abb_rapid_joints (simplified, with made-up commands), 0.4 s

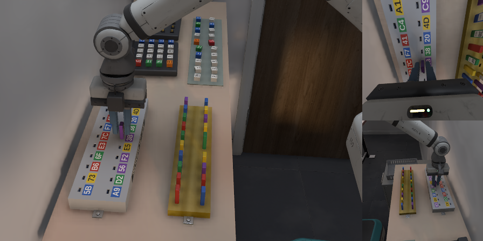R joints -4 47 78 0 55 -89, 701 43 28, 0 0 -100, -100 -5 0, 16. Torso joints 452. Camera 498 773 636, 8 -78 -62, -99 -12 3
MoveAbsJ [-3.8,46.6,78.3,0.2,55.0,-89.4], v10, fine, tool0;
g_MoveTo 15.6;
Set_torso [451.6];

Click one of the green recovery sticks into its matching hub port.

MoveAbsJ [-3.8,45.5,78.1,0.1,56.3,-89.3], v40, fine, tool0;
g_MoveTo 22.9;
